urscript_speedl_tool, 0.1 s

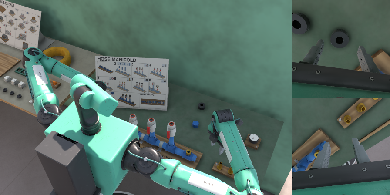R 269 1274 914, -1 100 1, 50 1 -86, 46. L -304 1392 1231, -1 100 0, 100 1 0, 72. Base. Camera 1443, -3 71 70, 100 5 0

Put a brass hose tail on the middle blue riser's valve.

speedl(in_tool([0.101, 0.149, 0.137, 0.02, -0.02, 0.05]), a=5) # right
rq_move(148) # right
speedl(in_tool([0.000, 0.000, 0.000, 0.00, 0.00, 0.00]), a=5) # left
rq_move(89) # left
set_base([0.000, 0.000, 0.00])
